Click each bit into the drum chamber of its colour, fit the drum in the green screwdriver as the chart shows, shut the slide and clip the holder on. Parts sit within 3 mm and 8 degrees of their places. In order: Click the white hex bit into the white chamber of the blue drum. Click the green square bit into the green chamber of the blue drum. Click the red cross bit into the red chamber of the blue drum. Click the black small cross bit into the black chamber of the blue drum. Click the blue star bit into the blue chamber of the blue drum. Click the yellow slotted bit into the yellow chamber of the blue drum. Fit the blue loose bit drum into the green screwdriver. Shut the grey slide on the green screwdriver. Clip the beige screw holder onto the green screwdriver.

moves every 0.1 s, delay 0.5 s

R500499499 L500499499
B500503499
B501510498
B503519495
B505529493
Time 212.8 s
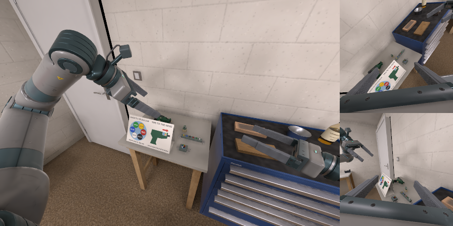C533 R577576331435507575575520563128e617645238 L482557351548573548547525415128e378552332

B507539491
B508548489
B509555487
B510561485
L499499498 B511565484
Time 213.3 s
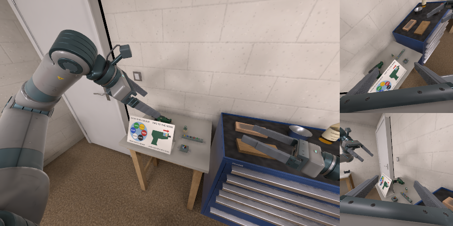C533 R577576332435507575575520563128e618645238 L481557352548573548547525415128e379552332

B512568483
B512570483
B512571483
B512570484
B511568484
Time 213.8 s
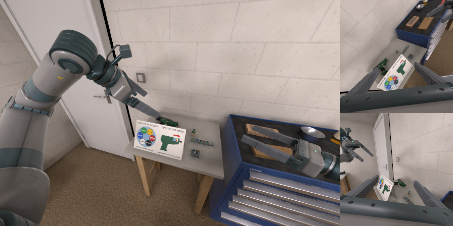C533 R577576331435507575575520563128e617645238 L481557352548573548547525415128e378552333

B510564485
B509558486
B509551488
B508543489
B506535491
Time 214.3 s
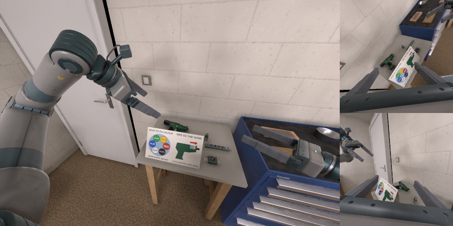C533 R577576331435507575575520563128e618645238 L482557351548573548547524415128e379552332

B504526493
B502516496
hold
hold
hold
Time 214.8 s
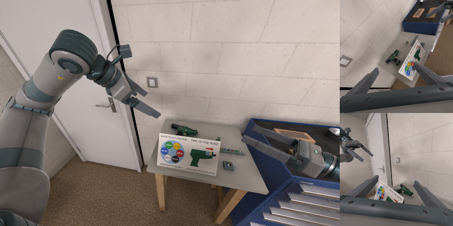C533 R577576331435507576575520563128e618645237 L482557351548573548547524415128e380552332

hold
hold
hold
hold
hold
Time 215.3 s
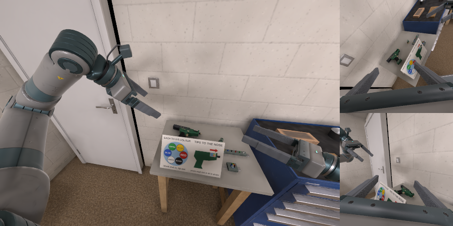C533 R577576331435507576575520563128e617645238 L482557351548573548547525415128e378552333

hold
R501499501496503497460
R501499503492505494460
R501498504487508491465
R502498505484510489500
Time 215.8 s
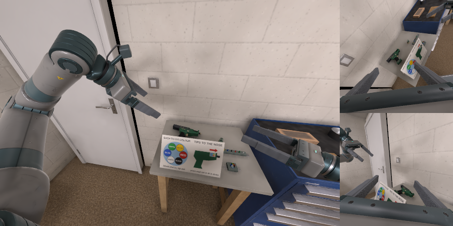C533 R577576331435507575575520563128e618645238 L482557351548573548547524415128e379552332

R503497505482512488500
R504497505482512487500
R505497505482513487500
R505497504482512487500
R504497504482512487500e527435539
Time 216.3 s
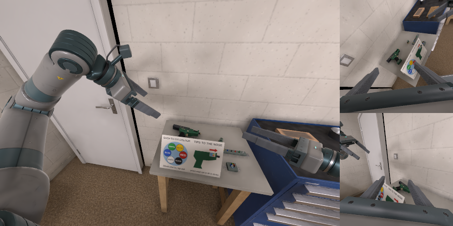C533 R577576333441521578581521555072e625637243 L481557351548573548547525415128e378552332

R504497503482512487500e530427532
R505497503482513487500e530421527
R506498502482513487500e524421525
R507499501483514487500e517425524
R507501501485515487500e508429524
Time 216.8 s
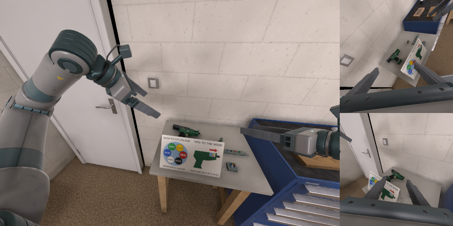C533 R578575335461550577592517535072e638615258 L481557351548573548547525415128e378552332

R507504500487517487500e502434523
R507506500488518487500e499441522
R507508499490519488500e494445521
R507510498491520487500e490447522
R507511498493520487500e487451521 Le500500500
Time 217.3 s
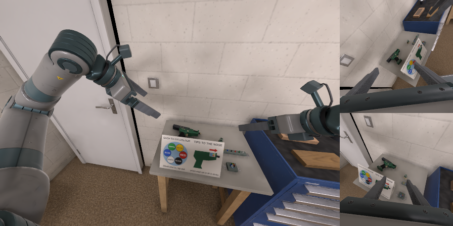C533 R581575337486573567599505514072e647584269 L481557351548573548547525415128e378552332

R508512497493520487500e484448520
R507512497494520487500e483444518
R508513496494521487500e481443517
R509518497494521488500e477450518
R511527500495520489500e476462518
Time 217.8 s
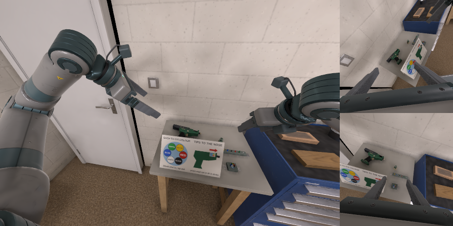C533 R583579337517581556598488488072e645561278 L481557351548573548547525415128e378552332

R512541505499514493500e485475510
R513554510503506498500e499495500
R514563514506497505500e515520487
R513567516509491509500e529538476
R512568518510486513500
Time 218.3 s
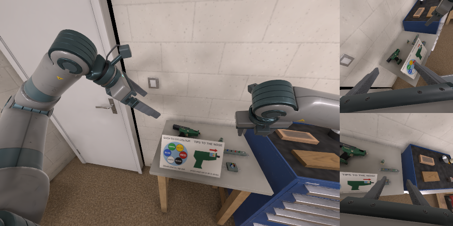C533 R587588337548579538586467461072e637540285 L481557351548573548547525415128e379552332

R510567519512483514500
R509566519512482514500
R509564519512482514500e533553449
R508556516511484512500e526543454
R506544513509487510500e520531462
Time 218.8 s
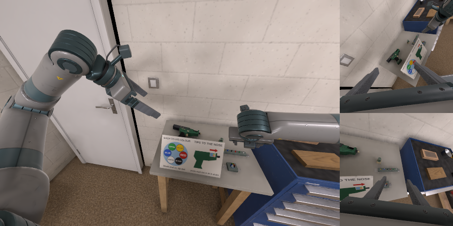C533 R592610343542579546589475461072e642546281 L481557351548573548547524415128e379552332

R504527507506491506500
R501513503
hold
R499500500501500501500
hold
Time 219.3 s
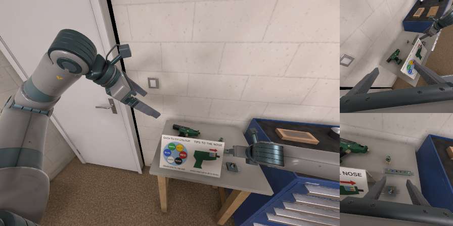C533 R595635351516576563598496480072e654565263 L481557351548573548547524415128e378552332

hold
hold
hold
hold
hold
